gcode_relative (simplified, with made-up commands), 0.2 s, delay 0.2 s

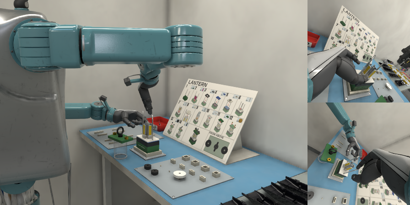R 467 11 197, 20 -1 -98, 30 95 6, 11, tips 15 28 124, 15 66 125, 6 43 74. L 498 136 104, 0 -97 -24, -100 0 -1, 30, tips 15 -16 124, 15 -78 126, 6 -43 74. Base. Camera -90 -911 455, 52 83 -21, 85 -53 1

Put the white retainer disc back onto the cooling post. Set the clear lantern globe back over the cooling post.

T1 G91 G1 X-0.6 Y-22.3 Z-0.3 A1.1 B0.8 C-6.4 S11.3
T2 G91 G1 X0.0 Y0.0 Z0.0 A0.0 B0.0 C0.0 S29.3
